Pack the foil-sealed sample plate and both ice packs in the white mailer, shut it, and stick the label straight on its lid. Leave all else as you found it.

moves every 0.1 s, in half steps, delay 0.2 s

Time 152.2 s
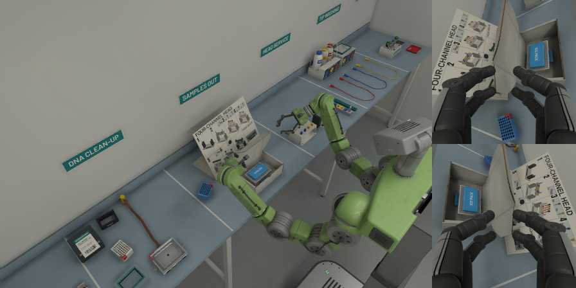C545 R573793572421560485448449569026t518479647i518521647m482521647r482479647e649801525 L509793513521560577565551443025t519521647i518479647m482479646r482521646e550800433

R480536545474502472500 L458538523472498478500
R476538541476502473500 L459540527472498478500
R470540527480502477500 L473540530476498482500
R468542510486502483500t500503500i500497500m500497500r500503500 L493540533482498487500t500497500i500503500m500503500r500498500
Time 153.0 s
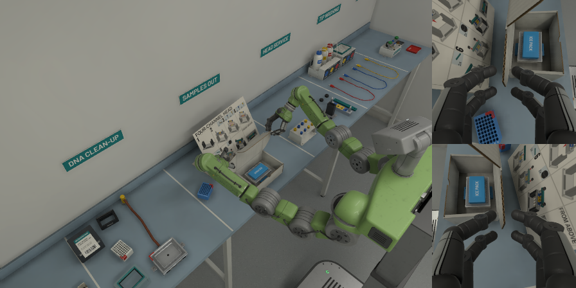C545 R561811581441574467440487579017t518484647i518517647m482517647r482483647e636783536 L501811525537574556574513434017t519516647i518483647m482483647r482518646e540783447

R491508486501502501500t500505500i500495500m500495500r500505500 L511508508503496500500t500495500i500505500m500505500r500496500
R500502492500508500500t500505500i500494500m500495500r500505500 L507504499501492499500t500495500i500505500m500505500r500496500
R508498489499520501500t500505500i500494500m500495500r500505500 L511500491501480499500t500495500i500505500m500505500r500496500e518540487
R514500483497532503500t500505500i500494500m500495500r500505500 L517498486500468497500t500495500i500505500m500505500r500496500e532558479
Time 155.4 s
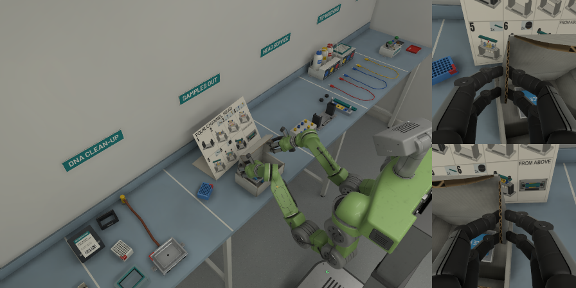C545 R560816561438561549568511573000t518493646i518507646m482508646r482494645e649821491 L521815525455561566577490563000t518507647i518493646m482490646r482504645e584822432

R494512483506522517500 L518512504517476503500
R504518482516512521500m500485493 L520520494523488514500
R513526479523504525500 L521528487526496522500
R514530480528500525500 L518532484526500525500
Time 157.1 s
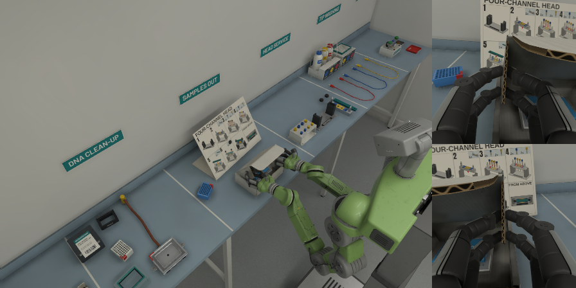C545 R565825555432517572573504568000t518493647i518509647m482509647r482493646e671836473 L527824520434517573573496568000t519506647i518493646m482491646r482505645e600837408

R506500494503500497500t500500499i500499499m500499499r500500499
R513500487t500497500i500502499m500502499r500497500
R531498469500500500500t500489500i500509499m500509499r500489500
R546494453t500496501i500504500m500505500r500495501
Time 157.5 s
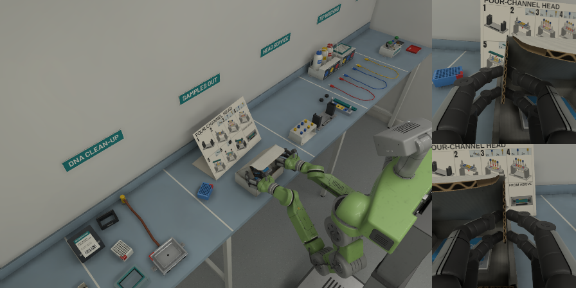C545 R566825554432517572573501569003t518492646i518511647m482511646r482492645e673836472 L527824520434517573573496568000t519506647i518493646m482491647r482505645e600837408

R558494459497496500500t500495500i500505500m500508500r500494501
R561496481494492494500t500498500i500502500m500502501
R554498519491486489500m500500501
R543494553491480486500
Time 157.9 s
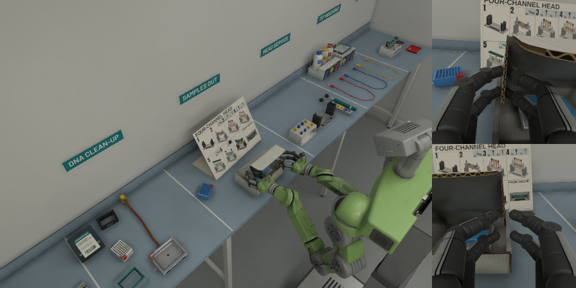C545 R578824546430520569571502571016t518484646i518517647m482519646r482484646e684835465 L527824520434517573574496568000t519507647i518493646m482491647r482505645e600837408

R529488573490476485500t500494500i500505500m500504500r500494500
R509480579486472486500t500489500i500511500m500511500r500488500
R493472572480472486500t500484500i500516500m500516500r500484500
R481468557474476486500t500483500i500518500m500518500r500482500
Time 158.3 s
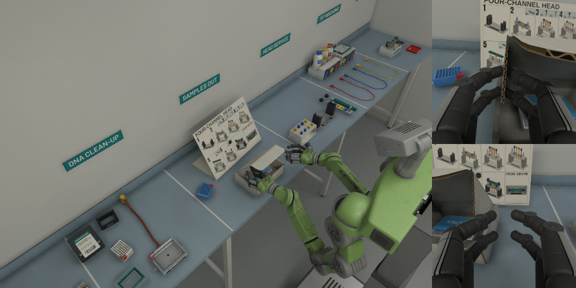C545 R584823560423533554558501582027t518478646i518521647m482521647r482479647e675832470 L527824520434517573574496568000t519507647i518493646m482491647r482505645e600837408

R472470545472480486500t500485500i500516500m500516500r500484500
R468470541469482486500
R466470540469480486500
R465472538469480486500
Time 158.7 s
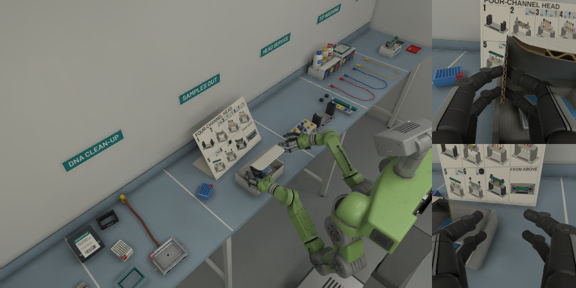C545 R578817571419550532544514589065t518459647i518540647m482540647r482460647e662823492 L527824520434517573573496568000t519506647i518493646m482491647r482504645e600837408

R461476531470482485500
R456480524470482485500
R445488507470482487500
R428498488470482487500
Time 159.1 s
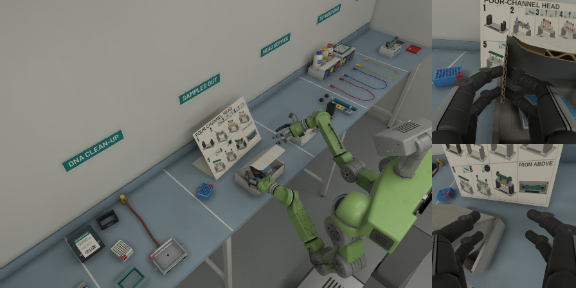C545 R569812578423563508533530589068t518458647i518542647m482542647r482458647e651807513 L527824520434517573573496568000t519506647i518493646m482491647r482505645e600837408

R416506471472482486500
R411512462472482486500 Lt500487493m500514494r500485492
R416516457474484489500
R429516449482486490500
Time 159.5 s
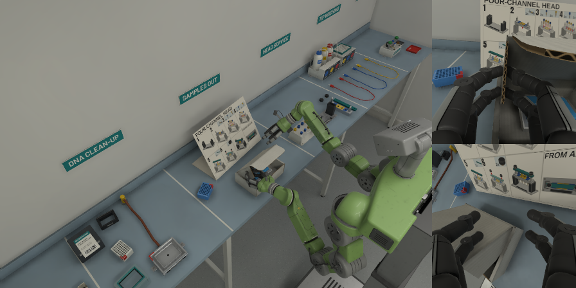C545 R552814573430569482525547585068t518458647i518542647m482542647r482458647e638792523 L527824520434517573573496568000t519506647i518493646m482491647r482504645e600837408

R443518441491490494500 L500506500t500493497i500508497m500507497r500492496
R459518434499494499500 Lt500500501i500501500m500501500r500500501
R471518438503498500500 L499506499497502500500t500501500i500499500m500499500r500501500
R478516448 L499506499497502503500t500501500i500499500m500499500r500502500
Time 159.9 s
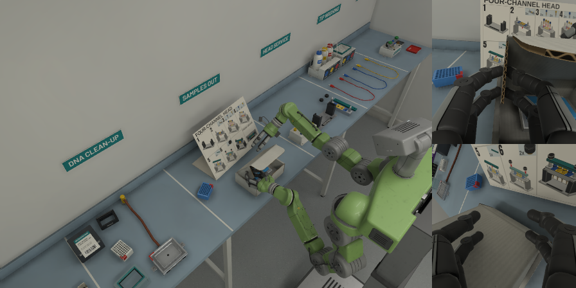C545 R539818560435570470520554582068t518458647i518542647m482542647r482458647e630788522 L527824520434517573573496568000t519507647i518492647m482490647r482505645e600837407

R487512465 L499506499497500503500t500502499i500498499m500498499r500502499
R496504484 Lt500502499i500497499m500497499r500502499
Lt500508500i500492500m500493500r500508501
Lt500507500m500495500
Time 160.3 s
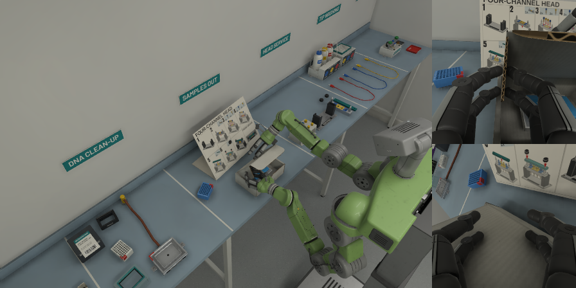C545 R536820553435570471520553583068t518458647i518542647m482542647r482459647e629792517 L527825519434517573574498567004t519510647i518490646m482488646r482507645e600837407

Rr500498500 Li500495500m500498500r500507501
Li500499500r500504501
R500502494 L503498497499500501500
R500502492 L506498491t500502500i500498500m500498500r500503500
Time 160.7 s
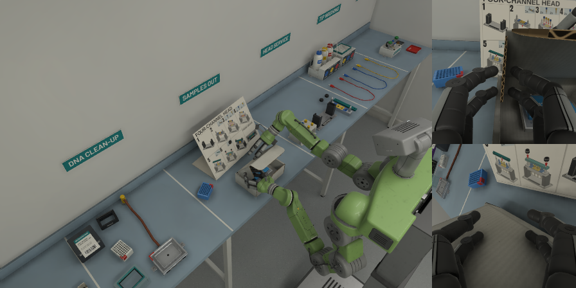C545 R536820553435570471520553582068t518458647i518542647m482542647r482458646e629792517 L527825520434517573574498567017t519516647i518483646m482483646r482515646e600837407

L520498477
L537496460r500502500
L548494449501500499500
L555500450500500500500t500496500i500503500m500503500r500497500
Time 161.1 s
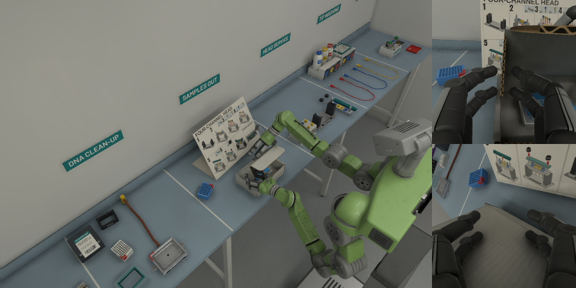C545 R536820552435570471520553582068t518458647i518542647m482542647r482457646e629792516 L531825515434517573574499567020t519518647i518482646m482482646r482518646e603837402

L561520467487502504500t500495500i500504500m500504500r500496500
L565538485475504511500t500495500i500504500m500504500r500496500
R500500500 L562546500470506516500t500495500i500504500m500504500r500496500
L552546507469508517500t500495500i500504500m500504500r500496500
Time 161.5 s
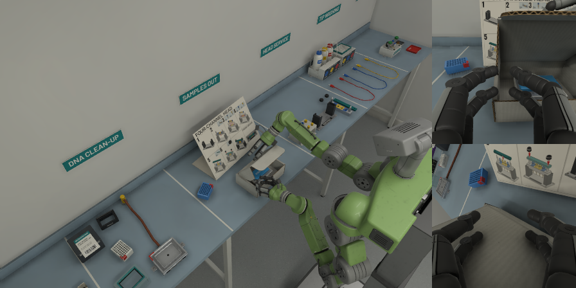C545 R536820552435570471520553582068t518458647i518542647m482542647r482457646e629792517 L544829508434522572575508566013t519514647i518485646m482485646r482515646e606837391

L538542510466510517500t500495500i500504500m500504500r500496500
Rr500500501 L524534513466510517500t500495500i500504500m500505500r500496500
Rr500501501 L518530515469512517500t500495500i500504500m500505500r500496500
L516528518469512517500i500504500m500505500r500496500
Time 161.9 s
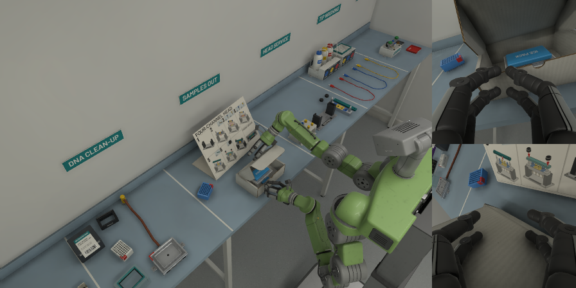C545 R536820552435570471520553582068t518458647i518542647m482542647r482457647e629792517 L552838510435530570576533556002t519508647i518489646m482489646r482510646e604837392

Rr500501500 L507524521469512517500i500505500m500505500r500495500
R503500497503498500500 L502520524469514517500i500503500m500501500r500498500
R503502494506496500500 L500514523475512514500t500495498i500506498m500506498r500495498
R504506490511492500500 L497508520480508511500
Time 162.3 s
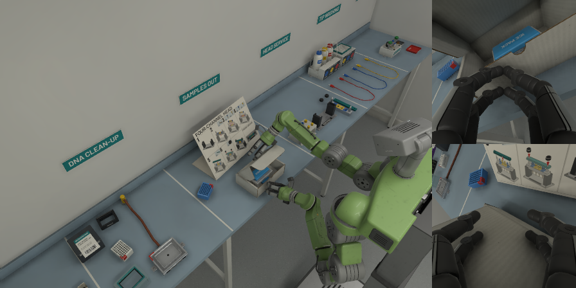C545 R536820552435570471520552583068t518458647i518542647m482542647r482459647e629792517 L554844514437538568574554539000t519506647i518493647m482493647r482507647e603837397

R506508489514490500500r500497500 L497504514489506506500
R507508487514490500500r500496500 Lr500495498
R507508487514492500500r500495500 L499500501499500499500
R506508489513492499500 L503496497494502500500t500496498i500503499m500504498
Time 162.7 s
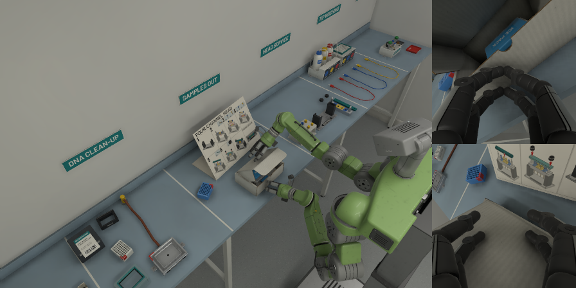C545 R536822551437573473515545588068t518458647i518542647m482543647r482461647e630794515 L554845517438540567573562530000t519505647i518493646m482494647r482507647e603837400

R504506493507494499500r500494500 L514490486484508504500r500496498
L522480474475512509500
Rr500497500 L530476470468516510500i500504498
L528472474466516509500t500497498
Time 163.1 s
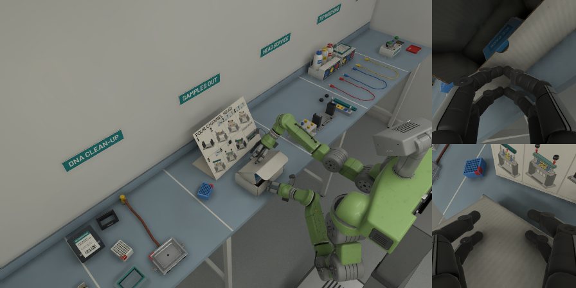C545 R537823550438575475512540591068t518458647i518542647m482542647r482457647e630795513 L556843514440546566572567519000t519505647i518492646m482494647r482507646e603836399

L525470483468518507500m500504498
L521470490467518504500
L517470497467520502500
Rr500499500 L516468501467520499500
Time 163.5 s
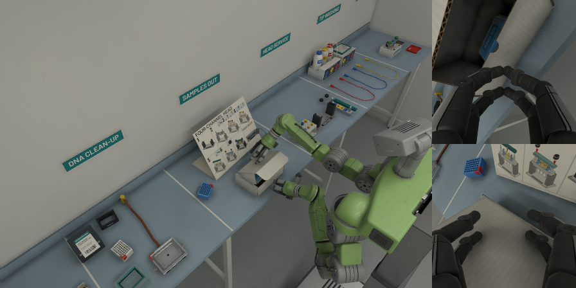C545 R537823550438575475512540591068t518458647i518542647m482542647r482456647e630795513 L562838510445558560568572492000t519505646i518492646m482494646r482507646e602833402

L516466504467520499500
L514466506469522500500i500503498
Rr500501500 L513466507470522499500
L513466507469520497500
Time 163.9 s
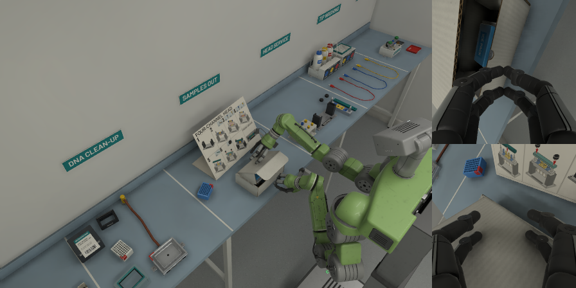C545 R537823550438575475512540591068t518458647i518542647m482542647r482456646e630795513 L566831511454572553565568464000t519505646i518492646m482494646r482507646e601828413

L514466508467520499500
L513468507470518499500
Rr500501500 L509480503482512499500t500498499
L503492500494504500500
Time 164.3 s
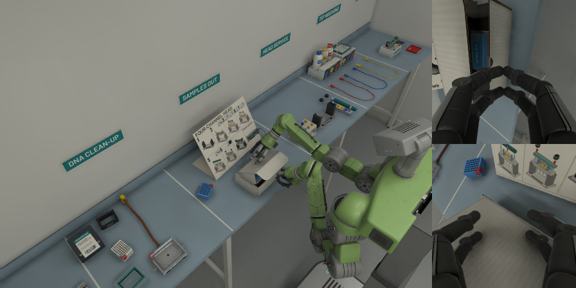C545 R537823550438575475512540591068t518458647i518542647m482542647r482456646e630795513 L568825513462583541558556441000t519505646i518492646m482494646r482507646e600819425

Rr500502500
Lr500497498
Lm500503498
hold
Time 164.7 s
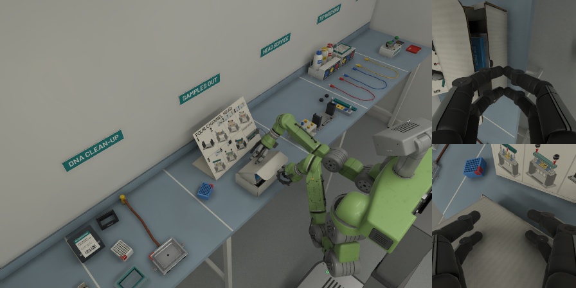C545 R537823550438575475512540591068t518458647i518542647m482542647r482457646e630795513 L569824513463584540557554438000t519505646i518492646m482494646r482507646e599818427

Rr500502500e501484499 Le499502501
hold
hold
R504504493506492500500 L503506511500494500500
R507506490508484500500r500502501 L502510527500488500500
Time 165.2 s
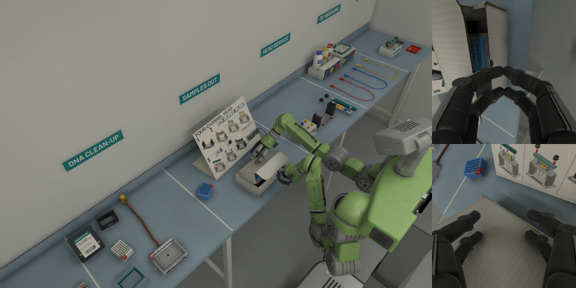C545 R537823550438575475512540591068t518458647i518542647m482542647r482457646e630793513 L569824513463584540557554438000t519505646i518492646m482494646r482507646e599818427

R506504494503488500500 L490516530500490500500
R503506500499496499500 L479518527
R501508501494502497500r500499500 L470514527i500501500
R501510501491502497500r500498500 L466508528503500503500
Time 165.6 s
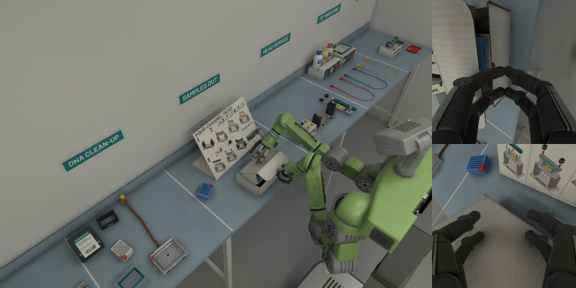C545 R537822549439574473506538592068t518458647i518542647m482542647r482460647e630792514 L568827518461584537560554442000t519507647i518495645m482495645r482508646e599818431

R501510501491502497500 L465506530i500499500
R503510500494502497500 L465506530504500501500t500497498
Rr500498501 L468504530504500501500
L470508524503500503500
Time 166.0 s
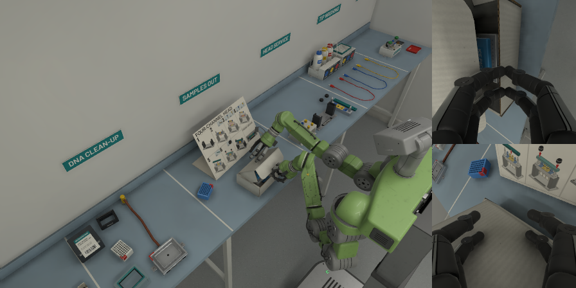C545 R537821551439573470509545589068t518458647i518542647m482542647r482458646e629790516 L561830524460583538560555442000t519507647i518494645m482496645r482508646e597818435

R504504490507496501500 L476506519504500504500
R507506487511492500500 L483504514504500504500
R508510483517490500500 L494500503506500506500
R510512482520490500500 L506498491509500508500
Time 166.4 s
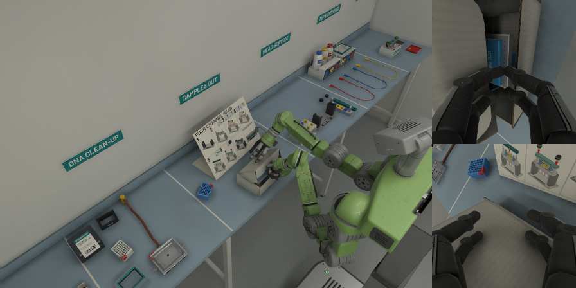C545 R537822550439573471508543590068t518458647i518542647m482542647r482458647e630791515 L556832529458581540559558443000t519506646i518494645m482495645r482508646e595819438

R514520480521490498500 L511496486507500507500
R513526482524492498500r500498500 L515494484m500501499r500497499
R510532484527492498500 L518492482501500501500
R508536486528492497500 L520490480
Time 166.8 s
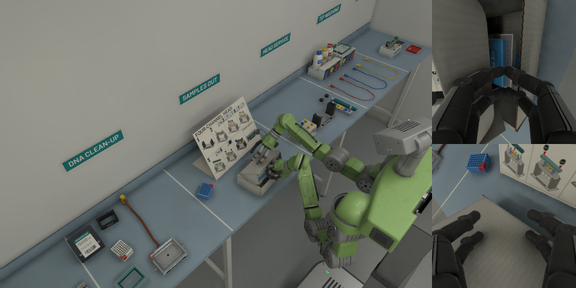C545 R539822548439576477503531595068t518458647i518542647m482542647r482457647e631795510 L557832528454577544555564446000t519506646i518493645m482496645r482508646e597821434

R507536487528492497500 L521490479501500499500
R506538489528494500500 L522488477r500496498
R503538489528496500500r500502502 L521488479m500498500
R501526490528498503500 L518490479
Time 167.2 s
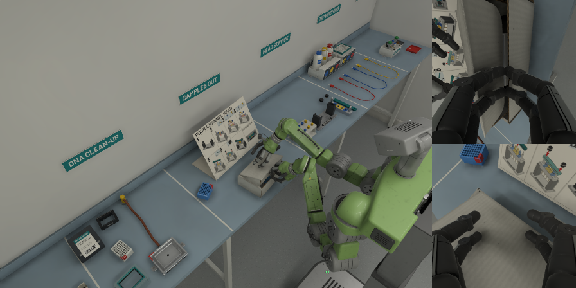C545 R540826546440579489499514599068t518458647i518542647m482542647r482455646e634802505 L562830523454576545555565447000t519507646i518494645m482496645r482509646e599822429

R501524490523500503500r500504501 L514482469m500501499
R501520493517500503500 L507482470
R500520497510500499500r500504500 Li500502499m500502499r500497499
Rr500504501
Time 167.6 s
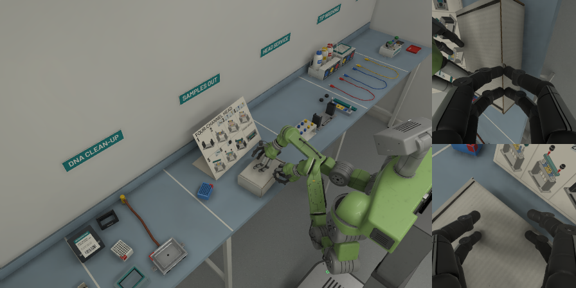C545 R540829545438579502498496600068t518458647i518542647m482542647r482455647e636807499 L565827517454576545555564447000t519506646i518492645m482494645r482508645e600822425

hold
Rr500504501 Lt500497499r500497499
hold
Rr500505501
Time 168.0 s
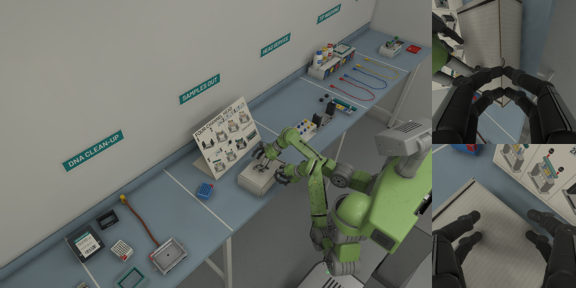C545 R540829544439579503498495600068t518458647i518542647m482543647r482455646e636807499 L565827517454577545555564447000t519506646i518493645m482494645r482507645e600822425

R501520499r500506502 Lm500503499
L499502501m500503500
Rr500506502 Li500503499
Rr500506501 Lr500496499
Lm500503499
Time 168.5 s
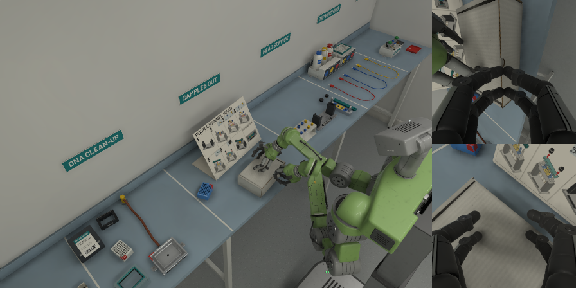C545 R540829544439579503498495600068t518458647i518542647m482543647r482456646e636807499 L565827517454577545555564447000t519505646i518492645m482494645r482507646e600822426

Rr500507501
R503506503t500505500i500495500m500495500r500507500 L493494487t500499500i500501500m500501499r500498499
R506478506r500506500 L479484465t500508501i500494501m500493500r500506500
R520452511504504501500t500505500i500495500m500495500r500505500 L463472449t500516501i500486501m500485501r500514501
R541436512503512503500t500505500i500495500m500495500r500505500 L452460444499502501500t500518500i500484501m500483501r500516501
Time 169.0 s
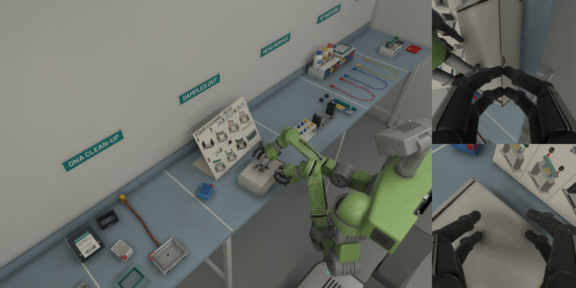C545 R541828545440580503498494600062t518461647i518539647m482540647r482460647e636806500 L563826514454577545555564447000t519507646i518491646m482493646r482508646e600822423

R565444514501520501500t500505500i500495500m500495500r500505500 L442450445499504501500t500511500
R582452519500528500500t500505500i500495500m500495500r500505500 L433446448500504500500i500495500m500494500
R589458524499532499500t500505500i500495500m500495500r500505500 L428446451500504500500r500502500
R589460526497532500500t500505500i500495500m500495500r500505500 L425448454499504501500
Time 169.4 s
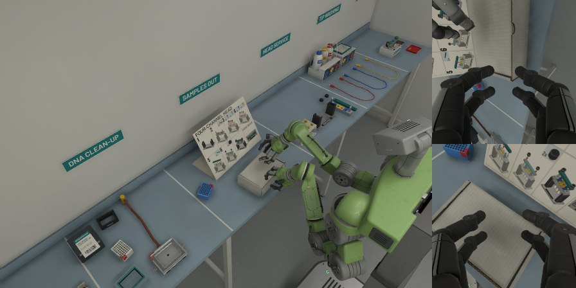C545 R553816549440579513512494599051t518467647i518534647m482534647r482466647e642805498 L550816502455577546554564445031t519524647i518476647m482477647r482523647e597819420

R589460526497532500500t500505500i500495500m500494500r500505500 L423446455499504501500
R592460526497532500500t500505500i500495500m500494500r500505500e532496493 L426446455501504501500t500499500i500501500m500501500r500499500
R591460525499532499500t500505500i500495500m500494500r500505500e525502497 L429446452501506501500e460472509
R592460524499532499500t500505500i500495500m500494500r500505500e520504503 L428446451e453470510
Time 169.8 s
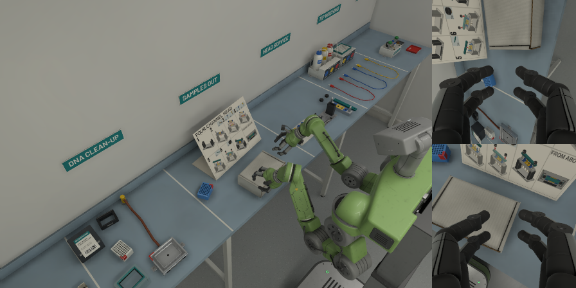C545 R573808555444579525535496593039t518473647i518528647m482528647r482471647e651804495 L534804493457577548552564443031t519524647i518476647m482476646r482524647e590813421

R591460525496532499500t500505500i500495500m500494500r500505500e514506511 L426444452499504501500
R592460526496534499500t500505500i500495500m500494500r500505500e513500513 L428446454499504501500e443464509
R591460528497534497500t500505500i500495500m500494500r500505500e514494511 L445458465500504500500
R591460525499532499500t500505500i500495500m500494500r500505500e516490513 L473480482
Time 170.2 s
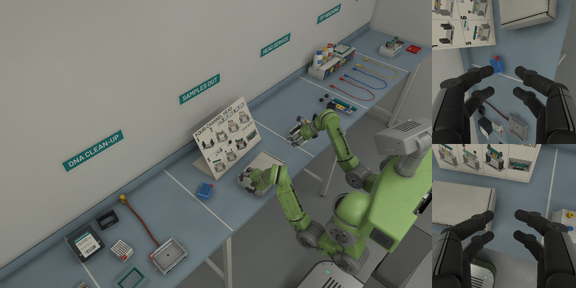C545 R593799561451579536557497582026t518480647i518522647m482521647r482477647e655805496 L518793483459577549549564441030t519523647i518477646m482477646r482523647e579806422

R571468519497524500500t500505500i500495500m500494500r500505500e511490511
R538484510499514499500t500505500i500495500m500494500r500505500
Rt500505500i500495500m500494500r500505500
Rt500505500i500495500m500494500r500505500
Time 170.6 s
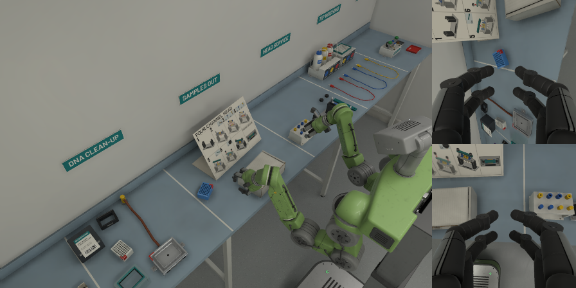C545 R607793565458580543570498571014t518486647i518516647m482514647r482483647e658803498 L514790481459577550549564441030t519523647i518477646m482477646r482523647e577804422

Rt500505500i500495500m500494500r500505500
Rt500505500i500495500m500494500r500505500
Rt500505500i500495500m500495499r500505500
Ri500494500r500505500 L506498497
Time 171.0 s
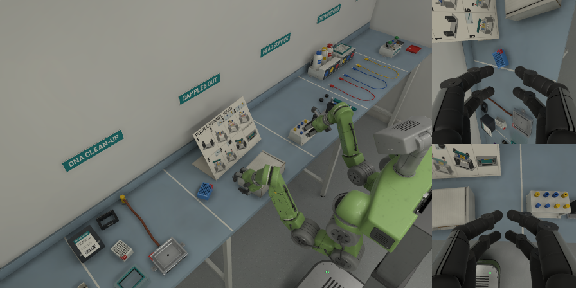C545 R607793565459580544570497571002t518493647i518511647m482507647r482489647e658803498 L514790481459577549549564441030t519523647i518477646m482477646r482523647e577804422

Ri500495500r500505500
Rt500503499i500496498m500496498r500504498 L503498497
R501500499t500505498i500494497m500493497r500506497
Ri500494497
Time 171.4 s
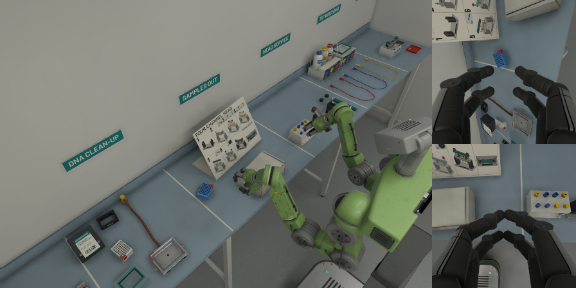C545 R607793565459580544570498571000t518495647i518508647m482505647r482492647e658803498 L515790481459577549549564441030t519523647i518477646m482477646r482523647e577804422

hold
B501504500
Rm500494498 B503510500
B506518500
Rm500495498r500505498 B509525501
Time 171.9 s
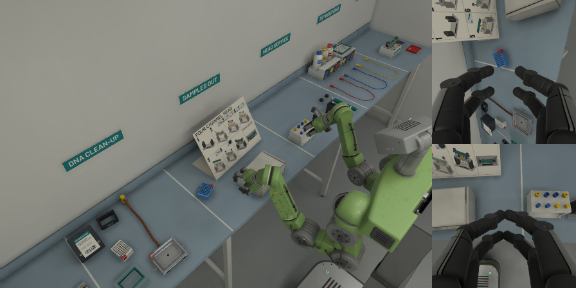C545 R606793565459580543570498571000t518495647i518508647m482505647r482492647e656803497 L514790480459577549549564441030t519523647i518477646m482477646r482523647e575804421

B511532501
Rt500503498i500495498 B513538501
B515545500
Rr500504498 B517550500
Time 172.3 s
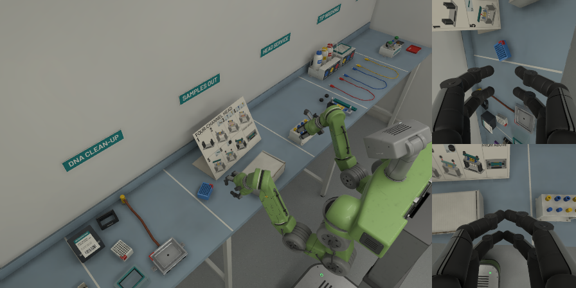C545 R592793559459580543570498571000t518495647i518508647m482505647r482492647e643803491 L500790474459577549549564441030t519523647i518477646m482477646r482523647e562804416

B519554501
B520557501
B521561501
Rm500496498 B522564501
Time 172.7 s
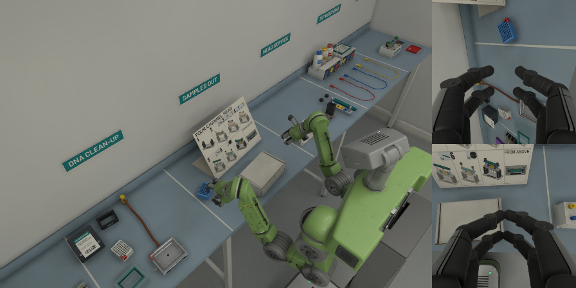C545 R569793549459580543570498571000t518495646i518508647m482504647r482492647e621803482 L478790464459577549549564441030t519523647i518477646m482477646r482523647e540804406

B523566501
B523567501
Ri500496498 B523567501
B523566501
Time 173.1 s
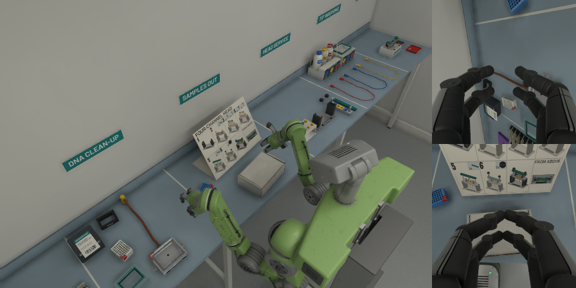C545 R541793537459580543570498571000t518495646i518508647m482504646r482492646e593803469 L450790452459577549549564441030t519523647i518477646m482477646r482523647e512804394

Rr500504498 B522564501
Rt500502498i500496498 B521562501
B520559501
B519555501
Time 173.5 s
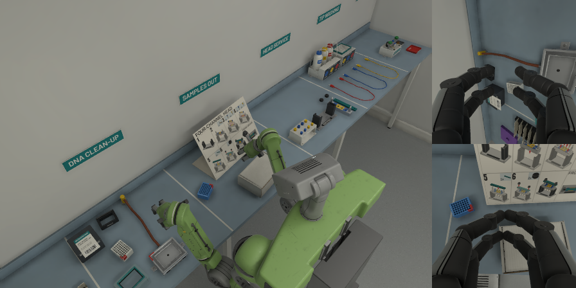C545 R513793525459580543570497572000t518495646i518508647m482504646r482492646e565803457 L422790439459577549550564441030t519523647i518477646m482477646r482523647e485804381

Rt500503499 B517550501
B515545501
Rm500497498 B514539501
Rr500504498 B512533501
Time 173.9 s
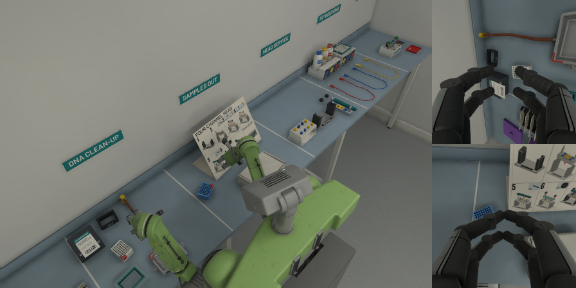C545 R491793515459580543569497572000t518495646i518507646m482504646r482492646e544803448 L400790429459577549550564442030t519523647i518477646m482477646r482523647e464804371

B509526500
B506519500
B504512500
L507496501
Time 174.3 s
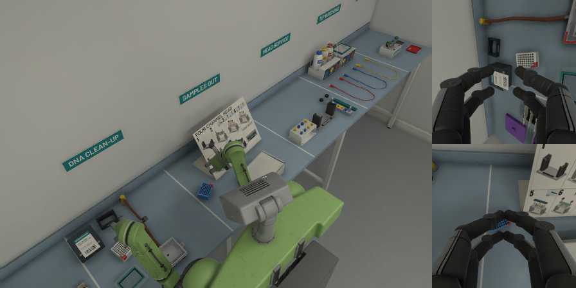C545 R479793509459580543569497572000t518495646i518507646m482505646r482492646e532803443 L388790424459577549550564442030t519523647i518477646m482477646r482523647e452804366

hold
hold
hold
hold
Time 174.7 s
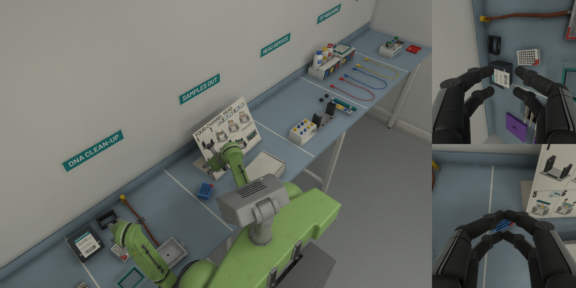C545 R479793509458580543569498572000t518495646i518507646m482505646r482492646e531803442 L388790423459577549550564441030t519523647i518477646m482477646r482523647e451804366

Ri500497498
hold
Rt500502499
Rr500503499
